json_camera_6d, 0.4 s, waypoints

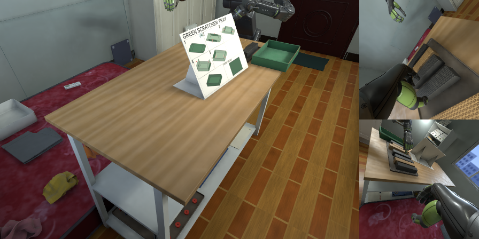R -65 -820 1743, 6 86 50, 27 47 -84, 36, tips 15 21 124, 21 72 125, 4 72 125, -12 73 122, -27 74 109. L 283 -534 1487, -18 90 40, 83 36 -43, 32, tips 15 -15 124, 15 -79 125, 6 -44 75, -10 -40 66, -21 -39 60. Base. Camera 1384, 0 -78 -63
{"right": {"position": [-0.065, -0.820, 1.743], "rotation": [0.962, -0.185, 0.200, 0.266, 0.469, -0.842], "gripper": 0.036, "thumb": [0.015, 0.021, 0.124], "index": [0.021, 0.072, 0.125], "middle": [0.004, 0.072, 0.125], "ring": [-0.012, 0.073, 0.122], "little": [-0.027, 0.074, 0.109]}, "left": {"position": [0.283, -0.534, 1.487], "rotation": [0.529, -0.251, 0.810, 0.828, 0.359, -0.430], "gripper": 0.032, "thumb": [0.015, -0.015, 0.124], "index": [0.015, -0.079, 0.125], "middle": [0.006, -0.044, 0.075], "ring": [-0.010, -0.040, 0.066], "little": [-0.021, -0.039, 0.060]}, "base": [0.000, 0.000, 0.000]}

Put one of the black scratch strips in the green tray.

{"right": {"position": [-0.065, -0.819, 1.743], "rotation": [0.962, -0.185, 0.200, 0.266, 0.469, -0.842], "gripper": 0.036, "thumb": [0.015, 0.020, 0.124], "index": [0.021, 0.073, 0.125], "middle": [0.004, 0.072, 0.125], "ring": [-0.012, 0.073, 0.122], "little": [-0.027, 0.074, 0.109]}, "left": {"position": [0.282, -0.524, 1.496], "rotation": [0.529, -0.251, 0.811, 0.829, 0.359, -0.430], "gripper": 0.032, "thumb": [0.015, -0.015, 0.124], "index": [0.015, -0.080, 0.125], "middle": [0.006, -0.044, 0.074], "ring": [-0.010, -0.040, 0.066], "little": [-0.021, -0.038, 0.059]}, "base": [0.000, 0.000, 0.000]}
